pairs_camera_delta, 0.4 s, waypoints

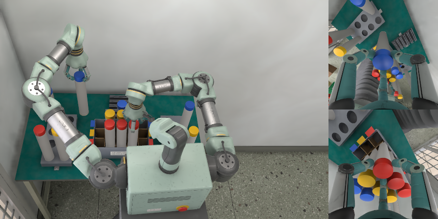R -140 67 1458, -12 59 80, -89 29 -35, 48, tips 0 -33 146, 26 16 146, -28 16 146. L -382 -151 1413, -12 58 80, 6 -80 59, 41, tips 0 28 146, 25 -14 146, -25 -15 146. Base. Camera 2264, 12 -59 -80

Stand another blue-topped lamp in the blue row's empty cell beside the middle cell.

R: position x=+30 y=-21 z=-33 rotation rx=+1.0 ry=-4.9 rz=-6.8 grip=+7 thumb thumb_x=+0 thumb_y=-3 thumb_z=+0 index index_x=+4 index_y=+2 index_z=+0 middle middle_x=-3 middle_y=+2 middle_z=+0 | L: position x=+120 y=+42 z=-4 rotation rx=-0.1 ry=+0.2 rz=-0.2 grip=-14 thumb thumb_x=+0 thumb_y=-20 thumb_z=-8 index index_x=-26 index_y=+15 index_z=-14 middle middle_x=+26 middle_y=+15 middle_z=-14 | base forward=+0 left=+0 turn_left=+0.0
